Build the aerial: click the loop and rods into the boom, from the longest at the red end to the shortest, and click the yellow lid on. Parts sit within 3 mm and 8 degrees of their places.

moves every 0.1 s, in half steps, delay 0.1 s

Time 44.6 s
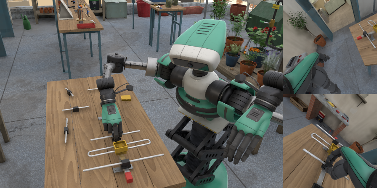C530 R481666451501600500534500406011t514533624i520559625m507559625r490543556l479542551e468628555 L581621387500600500573500568096t515512623i521394624m504394625r487393622l472396602e659630419

R498500501500500500500t501499500i504501500
R498500501t500499499i502501499m500501499
R501498502t500499499i501502499m500502499
R501484502t500495500i500505500m500505500r500499502l500499501
R495468504t500491500i500512500m500511500r500497503
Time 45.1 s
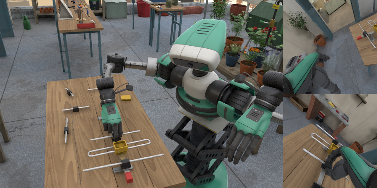C530 R481666451501600500534500406018t515530624i524562625m506562625r490543556l479542551e469628555 L581621387500600500573500568096t515512623i521394624m504394625r487393622l472396602e659630419

R468454513500508500500t500493501i500510501m500508501r500498506l500498505
R440450523500518500500t500498500i500504500m500503500r500499504l500499504e502478522
R427468529500540500500t500498500i500502500m500503500r500500503
R426494531500558500500m500502500r500500502l501499503
R428510531500566500500i500501500r500500502
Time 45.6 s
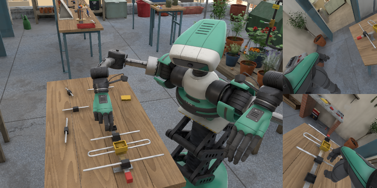C530 R468656456501600499513499401034t515522624i524572625m507571625r490540562l478540555e469624562 L581621388500600500573500568096t515512623i521394624m504394625r487393622l472396602e659630419

R429516528500568500500r500500502l501499503
R429518528500568500500r500500502e504492528
R429518528500568500500r500500502e504490522
R431516528500568500500r500500502l500501501e503494510
R430518526501568502500e501492498
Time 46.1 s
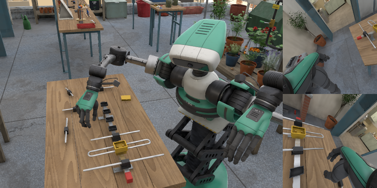C530 R448661464501600499451500413037t515521624i524573625m507573625r490540565l479539559e470623569 L581621388500600500573500568096t515512623i521394624m504394625r487393622l472396602e659630419

R430516526501568502500
R431518528500568500500
R429518528502568499500
R431520528502564499500
R435518527502546501500
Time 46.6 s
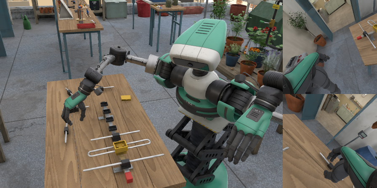C530 R429665472501600499409500459037t515521624i524573625m507573625r490540566l479539559e470622565 L581621387500600500573500568096t515512623i521394624m504394625r487393622l472396602e659630420

R438516524501528502500e498502486
R457510516e500496494
R478506510500504500500e499500498
hold
R501504502
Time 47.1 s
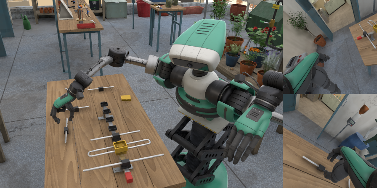C530 R417668477500600499403500477037t515521624i524573625m507573625r490540566l479539559e469623563 L581621388500600500573500568096t515512623i521394624m504394625r487393622l472396602e659630419

hold
hold
hold
R502510499
R504520499t500502501i500498501m500497500
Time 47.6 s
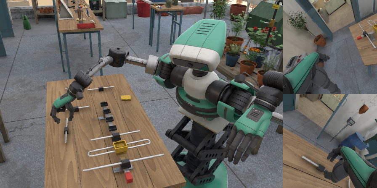C530 R417669476500600499403500476037t515521624i524573625m507573625r490540566l479539559e469623563 L581621388500600500573500568096t515512623i521394624m504394625r487393622l472396602e659630419

R503534497t500504501i500496501m500495500
R503540497502498501500i500495500m500495500
R504540499t500506500i500493500m500495500
R502534499500500500500t500506500i500493500m500495500
R500524500t500506500i500494500m500495500
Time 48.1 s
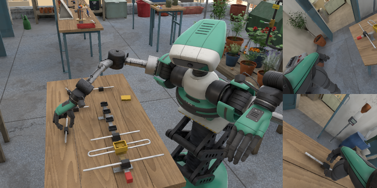C530 R418679476500600500403500476023t515527625i524565626m506565625r490540566l479539559e469626563 L581621387500600500573500568096t515512623i521394624m504394625r487393622l472396602e659630419

R500514500t500506500i500493500m500495500
Rt500506500i500493500m500494500
Rt500501500i500497500m500494500
Rt501507498i499496499m500498499
R502502499t502516495i498493497m499495497r500500498l500500498
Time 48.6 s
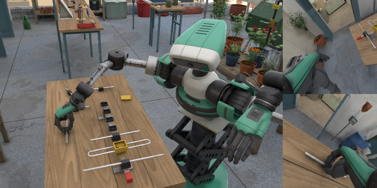C530 R418681476500600500403500476015t515530625i524560626m507560626r490540566l479539559e469627563 L581621388500600500573500568096t515512623i521394624m504394625r487393622l472396602e659630419

R502500499t503524491i498490496m499492495r500500497
R502486499t503524491i498489495m499491495l501500497
R506470500500498500500i498487495m500489495r500500497
R529450498500488500500r500500497l501501498
R550440494500476500500l500500498e506474521
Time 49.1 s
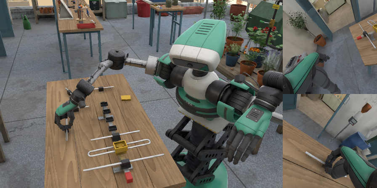C530 R421675476500600500404500472012t515533624i525560626m507561625r491540562l479540556e469626564 L581621387500600500573500568096t515512623i521394624m504394625r487393622l472396602e659630419

R562448491500458500500r500500497l500500498
R562462493500442500500
R562476493502436499500m498489495r500500497l500501498
R562478491499434498500
R564480492499434498500
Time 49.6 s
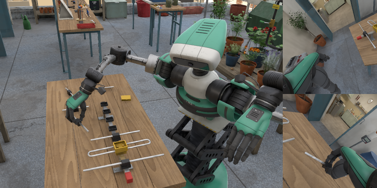C530 R438665473500600500430500429012t515533624i525560626m506561625r491540558l479541553e470624573 L581621387500600500573500568096t515512623i521394624m504394625r487393622l472396602e659629420

R564480492500434500500r499501499l500501498
R564480492500434500500e501502512
R564482492499434498500e501498504
R562482491501434498500r500501499
R564476490499434498500
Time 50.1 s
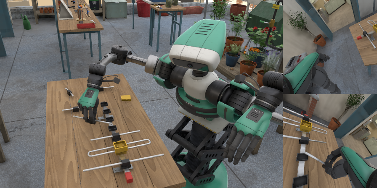C530 R455660470499600500485500401012t515533624i525560626m506561625r490541557l478542551e471625576 L581621387500600500573500568096t515512623i521394624m504394625r487393622l472396602e659630419

R566482492499434498500
R564482492500438500500r500502499
R560482492502456499500
R558482492501474498500e499488482
R542486494499488498500
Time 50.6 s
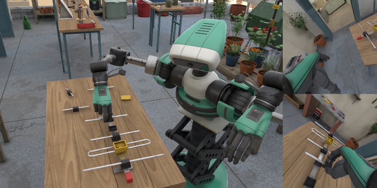C530 R472655468500600500531500405012t515533624i525560626m506561625r490543556l478542551e470625571 L581621387500600500573500568096t515512623i521394624m504394625r487393622l472396602e659630419

R522492498
hold
hold
hold
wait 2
R500508500
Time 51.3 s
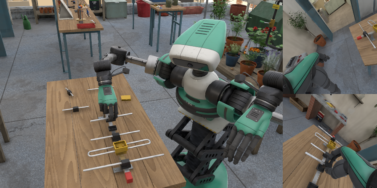C530 R475654468500600500532500405012t515533624i525560626m506561625r490543556l478542551e470624570 L581621387500600500573500568096t515512623i521394624m504394625r487393622l472396602e659630419

R500518500500502500500
R500526500502504499500
R501528498502504499500
R501528498500504500500
R500526500
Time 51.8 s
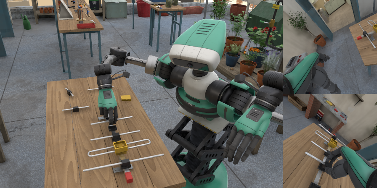C530 R475660467500600501530501405012t515533624i525560626m506561625r490543556l478542551e469626571 L581621387500600500573500568096t515512623i521394624m504394625r487393622l472396602e659630419

R501520502
R500516500
R500514500
R501514502
R499512502
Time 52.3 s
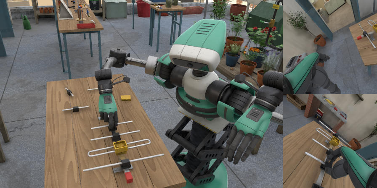C530 R475665467500600500529500404012t515533624i525559626m506561625r490543556l478542551e469628572 L581621388500600500573500568096t515512623i521394624m504394625r487393622l472396602e659630419

R500510500
hold
hold
hold
R498510501t506537483i495480492m499483492r500500501l500500501
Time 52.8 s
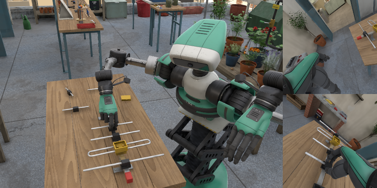C530 R475665468500600500529500404012t515532624i525559626m506560625r490543556l478542551e469628572 L581621388500600500573500568096t515512623i521394624m504394625r487393622l472396602e659630419

R498512501t509552466i493471485m498474485
R498518501t510555461i494468483m498472483
R498524501t511555460r499500500
R498530501i494468482l500500499
R498534501t510554460i494469483r500500499e500502500
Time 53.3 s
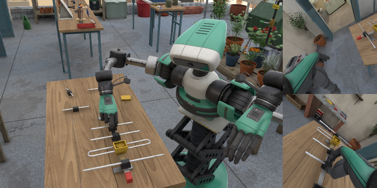C530 R475666468500600499529499404011t515534624i523559625m507560624r490543557l478542552e469629572 L581621388500600500573500568096t515512623i521394624m504394625r487393622l472396602e659630419

R498538501504500499500
hold
R498528501
R498516501
R498506501
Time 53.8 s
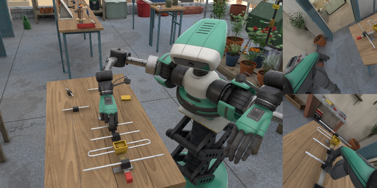C530 R475666467500600499529499404011t515533624i524558625m507559624r490543556l478542551e469628572 L581621388500600500573500568096t515512623i521394624m504394625r487393622l472396602e659630420

R498496501
R500494500
hold
hold
hold
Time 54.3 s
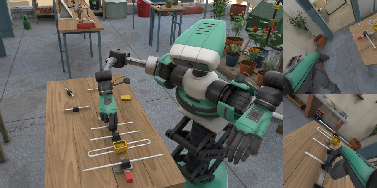C530 R475666467501600500529500404011t515533624i524558625m507559624r490543556l478542551e469628572 L581621387500600500573500568096t515512623i521394624m504394625r487393622l472396602e659630419

R500498500t507545474i495476489m498479488
R500500500t502517494i498492497m499492497
Rt500499500i500501500m501500500
R498500501t500499500i500501500m501501500
Rt500499500i500502500m501502500
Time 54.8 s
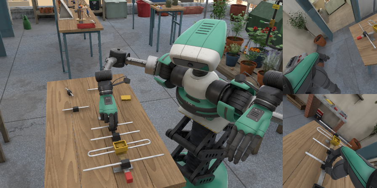C530 R475666467501600500529500404015t515530624i524561626m507561625r490543556l478542551e469628572 L581621387500600500573500568096t515512623i521394624m504394625r487393622l472396602e659630419

R500498500t500499499m500502499
R500488500t500495499i500505499m500505499r500499501l500499501
R501470504t500490500i500509500m500510500r500497503
R498444515t500493501i500508500m499508501r500498506l501498505
R492426531t500497501i500504500m499503501r500499504l501499504
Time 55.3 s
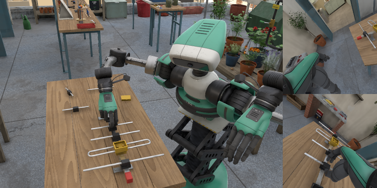C530 R475659469500600501529500404032t515522624i524569626m507570625r490540559l478540553e470626572 L581621387500600500573500568096t515512623i521394624m504394625r487393622l472396602e659630419

R480434564t500498501i500504500m499502501r500500503e511488547
R471460595t500499500m500502500r500500502l500500502e519500576
R465490614r500500502e526518592
R463512620r500500502l500500502
R463526620502498499500r500500502
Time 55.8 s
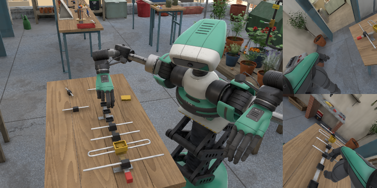C530 R467651493500600500529500404037t515521624i524573625m506573625r490540563l478539557e476628592 L581621388500600500573500568096t515512623i521394624m504394625r487393622l472396602e659630419

R464526618r500500502l501500502
R465524620r500500502
R466526622
R465526620502498499500l500500501
R465526620
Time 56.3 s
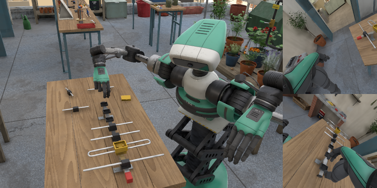C530 R458657525500600500530500405037t515521624i524573626m506573625r490540566l479539559e490636612 L581621388500600500573500568096t515512623i521394624m504394625r487393622l472396602e659630419

R463524620e548526547
R463526620502498499500
R464526618
R464524618
R466524617e526514518
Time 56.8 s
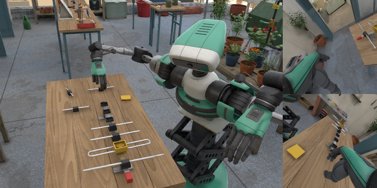C530 R449664557500600499531499405037t515521624i524573626m506573625r490540566l479539559e503641622 L581621388500600500573500568096t515512623i521394624m504394625r487393622l472396602e659630419

R467524613502498501500
R472520593
R480516570
R487508543
R494504522
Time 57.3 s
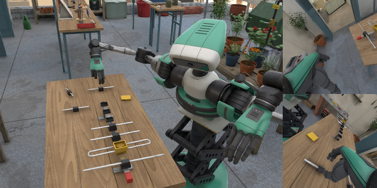C530 R443668579500600500532500405037t515521624i524573626m506573625r490540566l479539559e506643624 L581621388500600500573500568096t515512623i521394624m504394625r487393622l472396602e659630419

R498502509
hold
hold
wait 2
R499510498
R499522498t500503500i500497500m500497500
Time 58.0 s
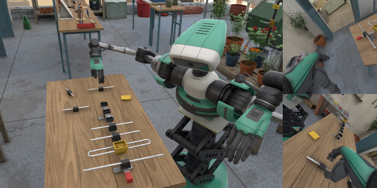C530 R442669581500600500532500405037t515521624i524573626m506573625r490540566l479539559e506643624 L581621388500600500573500568096t515512623i521394624m504394625r487393622l472396602e659630419

R501534498t500505500i500494500m500495500
R501540496m500495500
R501540496t500504500i500494500m500495500
R501534498t500504500i500494500m500495500
R500526500t500504500i500494500m500495500
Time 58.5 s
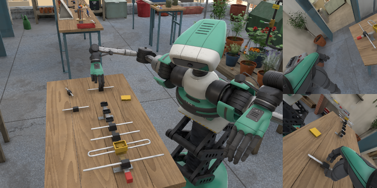C530 R443678579500600500532500405025t515526624i524566626m506567625r490540566l479539559e508643625 L581621388500600500573500568096t515512623i521394624m504394625r487393622l472396602e659630419

R500514500t500504500i500494500m500495500
R500506500t500504500i500494500m500495500
Rt500504500i500494500m500495500
Rt500501499i499498499m500499499
Rt501510497i498495498m500497498r500500499l500500499
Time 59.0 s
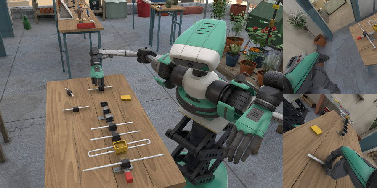C530 R443681579500600500532500405015t515530625i525559626m507560626r490540566l479539559e508643625 L581621387500600500573500568096t515512623i521394624m504394625r487393622l472396602e659630419

R501498502t502518494i498492496m499494496r500500497l500500497
R502486499t503522492i498489496m499491496l501500497
R504470491t503521493r500500497e491504496
R509454466r500500497l501501498
R518444439l500500498
